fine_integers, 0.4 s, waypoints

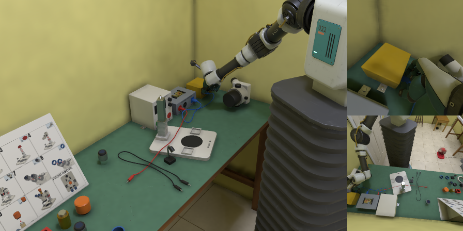R 56 -782 750, 21 -23 -95, -85 -52 -6, 11, tips 17 29 107, 18 65 108, 6 44 71, -10 41 61, -22 40 56. Base. Camera 757 680 1570, -28 -81 -51, -94 35 -4
5617,-78236,75034,26232,-14799,4553,1096,1684,2874,10670,1769,6533,10789,643,4406,7092,-962,4100,6128,-2173,3960,5615,0,0,0

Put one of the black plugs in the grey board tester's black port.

4426,-76756,79313,26244,-14800,4530,1034,1704,2885,10671,1768,6506,10767,643,4306,7392,-957,4026,6589,-2143,3952,5927,3,-6,0
